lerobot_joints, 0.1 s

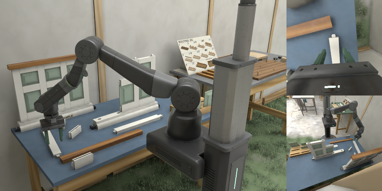R joints -42 73 55 0 51 -129, 589 382 81, 0 0 -100, 17 99 0, 55. Torso joints 519. Base. Camera -674 817 821, 73 -58 -37, -63 -78 0
{"j1.pos": -41.5, "j2.pos": 73.3, "j3.pos": 55.4, "j4.pos": 0.1, "j5.pos": 51.2, "j6.pos": -128.8, "grip.pos": 50, "t1.pos": 519.0, "forward.pos": 0.0, "left.pos": 0.0, "turn_left.pos": 0.0}

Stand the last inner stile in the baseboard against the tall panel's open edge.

{"j1.pos": -41.7, "j2.pos": 75.0, "j3.pos": 55.2, "j4.pos": 0.1, "j5.pos": 49.8, "j6.pos": -128.6, "grip.pos": 50, "t1.pos": 518.9, "forward.pos": 0.1, "left.pos": -0.1, "turn_left.pos": 0.0}
